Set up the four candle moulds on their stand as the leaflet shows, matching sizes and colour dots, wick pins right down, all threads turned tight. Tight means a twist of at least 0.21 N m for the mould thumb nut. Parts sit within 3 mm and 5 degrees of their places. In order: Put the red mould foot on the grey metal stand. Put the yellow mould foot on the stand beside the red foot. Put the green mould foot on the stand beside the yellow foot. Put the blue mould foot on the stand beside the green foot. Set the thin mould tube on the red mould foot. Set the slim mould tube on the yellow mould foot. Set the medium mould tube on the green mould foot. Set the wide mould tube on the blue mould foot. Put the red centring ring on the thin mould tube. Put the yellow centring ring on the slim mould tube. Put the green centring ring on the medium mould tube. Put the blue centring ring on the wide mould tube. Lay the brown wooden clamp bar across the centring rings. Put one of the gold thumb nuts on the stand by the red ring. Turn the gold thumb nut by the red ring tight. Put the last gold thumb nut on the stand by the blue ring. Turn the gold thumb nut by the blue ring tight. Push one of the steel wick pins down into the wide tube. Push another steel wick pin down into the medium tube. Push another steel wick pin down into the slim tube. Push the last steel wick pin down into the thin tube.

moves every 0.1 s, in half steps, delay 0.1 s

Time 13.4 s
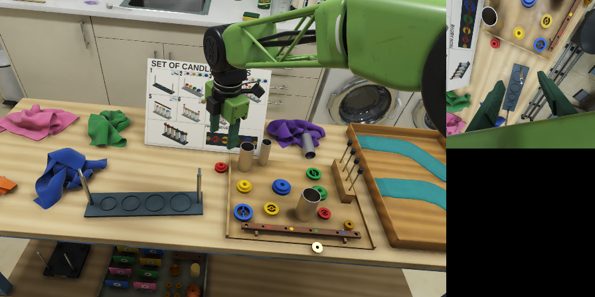C543 R511629395500600500559500419064e566524303

hold
hold
hold
hold
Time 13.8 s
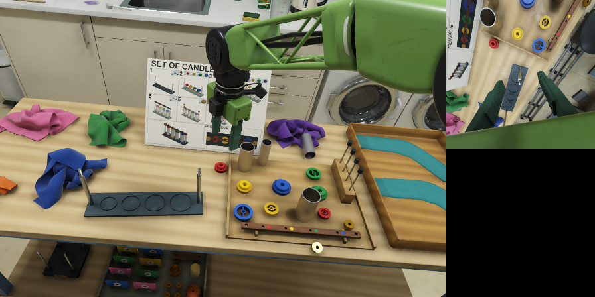C543 R512629394500600500559500419064e568524302

hold
hold
R501510508500504500500
R501524518500510500500
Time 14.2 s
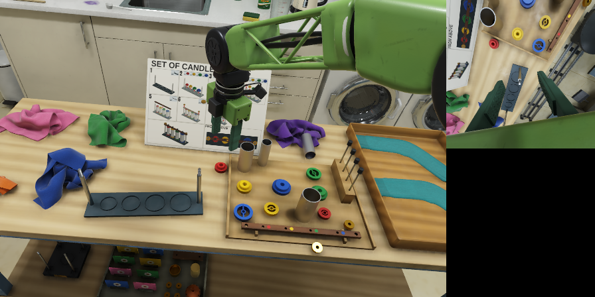C543 R512629394500600500559500419064e568524302

R501548536500520500500
R501566548500528500500
R502580561500532500500
R502582564500534500500
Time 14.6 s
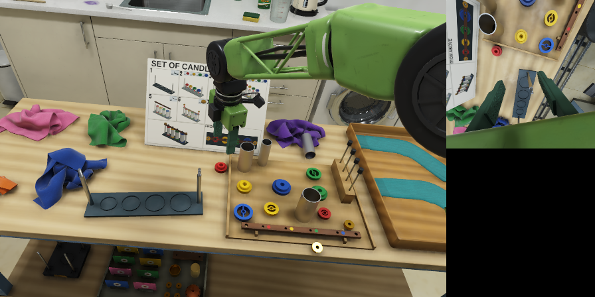C543 R512641403500600500544499410064e566530310

R504584565502536501500
R502586564502536501500
R502584564502536501500
R504586561500534500500
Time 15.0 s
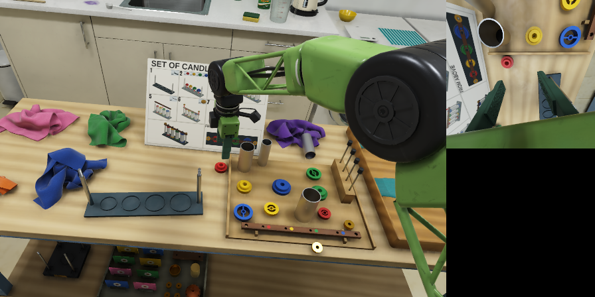C543 R513660417500600500518500402064e563545324

R504586548500526500500
R499582532503516500500
R499560514503508500500
R500536503
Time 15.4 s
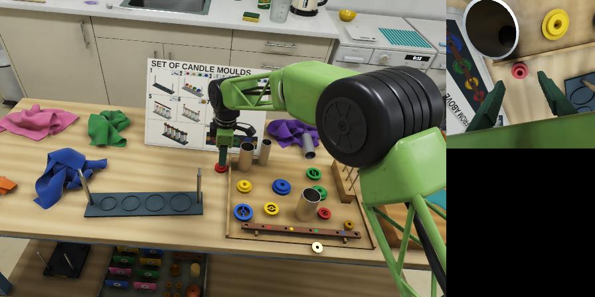C543 R513679427500600500500500400064e560560336

R502516501
hold
hold
hold
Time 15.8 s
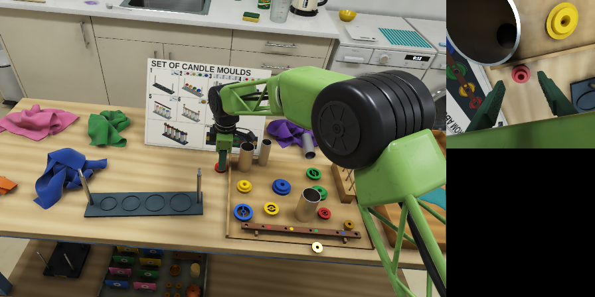C543 R514682427500600500500500400064e560562337

R498508499
R498518499
R498530499
R500538500
